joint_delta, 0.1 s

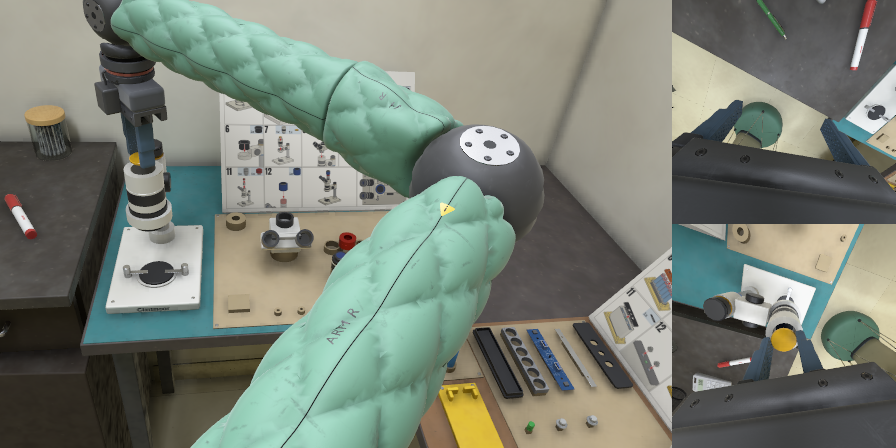R joints 105 33 -93 94 102 -93 108, 814 -81 261, 2 1 -100, -73 -69 -2, 34. L joints 90 53 -72 117 -82 106 -86, 671 240 254, 0 0 -100, 50 -87 0, 110. Torso joints 563. Camera 118 -381 680, 81 0 -59, 7 -99 10

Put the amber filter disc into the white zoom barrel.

R494499499500497502498493 L500500500500500500500500
